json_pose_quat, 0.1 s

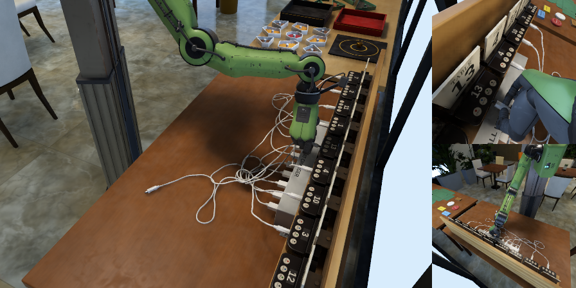R 557 -417 919, 30 22 -93, -41 -85 -34, 0, tips 18 35 106, 19 55 108, 7 45 62, -10 43 56. Base. Camera 282 -1125 1536, 1 76 -65, 100 -1 1
{"arm": {"position": [0.557, -0.417, 0.919], "rotation": [0.146, -0.953, 0.234, -0.124], "gripper": 0.000, "thumb": [0.018, 0.035, 0.106], "index": [0.019, 0.055, 0.108], "middle": [0.007, 0.045, 0.062], "ring": [-0.010, 0.043, 0.056]}, "base": [0.000, 0.000, 0.000]}

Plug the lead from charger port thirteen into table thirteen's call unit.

{"arm": {"position": [0.561, -0.419, 0.920], "rotation": [0.147, -0.953, 0.233, -0.126], "thumb": [0.020, 0.053, 0.096], "index": [0.023, 0.039, 0.097]}}
